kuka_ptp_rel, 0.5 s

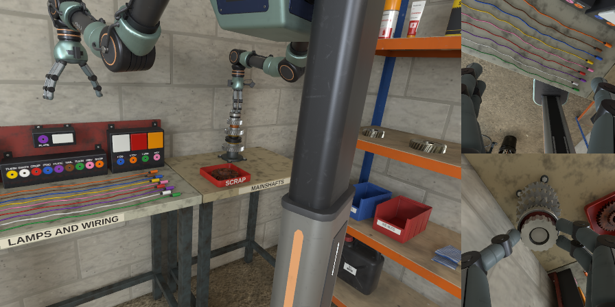R joints 22 38 74 36 -99 -145, 502 -508 254, 0 0 -100, -70 71 0, 43, tips 0 -30 145, 12 29 146, -12 29 147. L joints 42 -7 73 -5 -115 92, 607 186 340, 0 0 -100, 0 -100 0, 126, tips 0 75 145, 12 -74 147, -12 -74 147. Torso joints 918. Base. Camera -284 598 449, 56 -77 -30, -80 -60 6

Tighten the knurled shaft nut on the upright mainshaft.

R: PTP_REL {A1 0.18, A2 -0.07, A3 -0.16, A4 0.00, A5 -0.17, A6 -18.93}
R: GRIP(22.0)
R: SET_thumb({thumb_x 0.0, thumb_y 21.2, thumb_z -7.8})
R: SET_index({index_x 0.0, index_y -14.8, index_z -4.9})
R: SET_middle({middle_x 0.0, middle_y -15.6, middle_z -5.3})
L: PTP_REL {A1 -0.03, A2 -0.01, A3 0.08, A4 -0.01, A5 -0.03, A6 -0.01}
